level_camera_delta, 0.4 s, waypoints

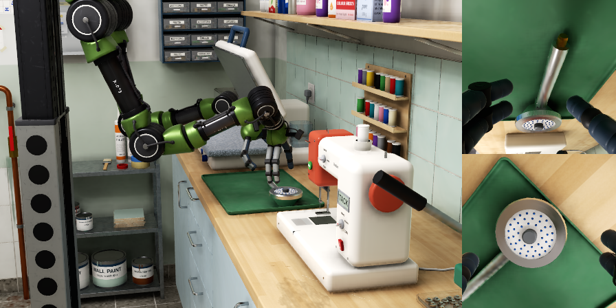R 149 510 1891, 14 99 2, -46 8 -89, 114, tips 0 -66 145, 12 65 147, -12 65 147. L 99 531 2071, 23 86 -46, 96 -12 26, 50, tips 0 35 145, 12 -32 146, -12 -32 147. Base. Camera 621, 0 23 97, 100 1 0

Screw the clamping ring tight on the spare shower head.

R467478468503500466499t500500500i500500500m500500500 L453481514493500483501t500500500i500500500m500499500 B500500500
